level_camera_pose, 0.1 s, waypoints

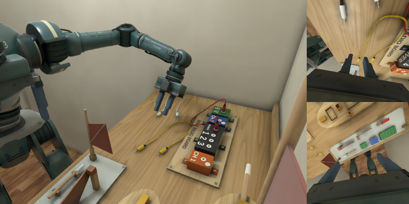R -263 224 305, 0 100 0, -68 0 -74, 110. L 26 423 678, -37 86 -35, 76 6 -65, 32. Base. Camera 516, 0 49 87, 100 1 0
R434556326500600500432500426110 L507606419463586465576506435032 B500500500

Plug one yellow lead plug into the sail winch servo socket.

L497612399450572452569500428032
